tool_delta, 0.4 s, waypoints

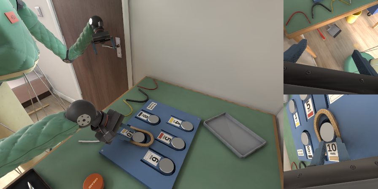R -56 459 360, 64 74 21, -45 57 -68, 26. L -239 311 913, 32 68 -66, -93 12 -34, 110. Camera 500, -1 59 81, 100 1 0

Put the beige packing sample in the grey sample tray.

R521487488493497486500 L500500500500500500500
